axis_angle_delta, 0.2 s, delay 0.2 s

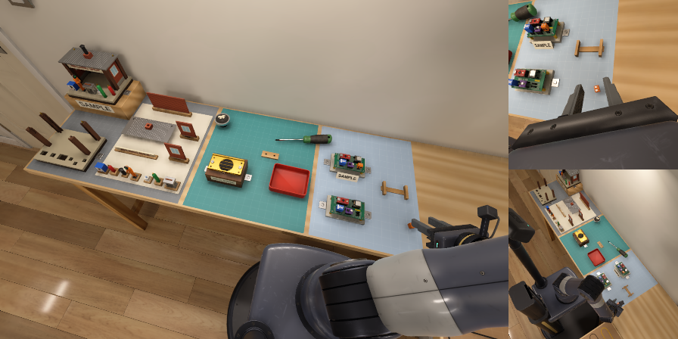R 314 -237 70, 62 23 -75, 34 -94 0, 39. Base. Head 14 60. Camera 5 168 706, 49 12 -86, 24 -97 0

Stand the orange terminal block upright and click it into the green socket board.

position: 0.1 0.1 -0.8; rotation: -0.99 -0.12 0.12 0.3
base: 0.0 0.0 0.0
